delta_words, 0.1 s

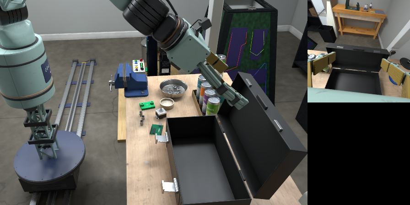R 233 435 671, 75 66 6, 7 1 -100, 176. Base. Camera 1713, 0 59 80, 100 0 0

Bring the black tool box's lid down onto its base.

R right 4 down 2 away 1 tipnear 1 ccw 1 tipright 1 B500500500
